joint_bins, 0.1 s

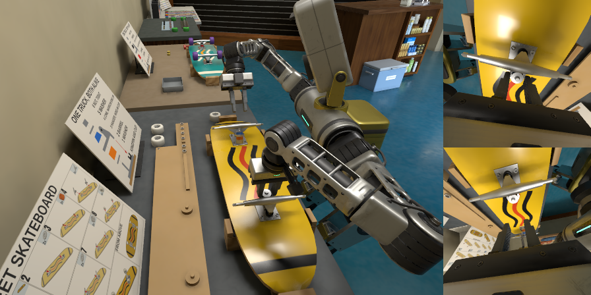R joints 128 59 -99 120 140 -69 144, 319 -100 205, -6 61 -79, -99 -11 -1, 29. L joints 142 81 -114 132 -58 92 -30, 283 249 130, 3 -26 -96, 99 11 0, 29. Torso joints 270. Base. Camera 432 802 645, -4 -83 -56, -100 6 -1

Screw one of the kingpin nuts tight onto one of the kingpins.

128 128 128 128 128 128 128 67 130 127 131 125 132 132 128 67 128 128 128 128
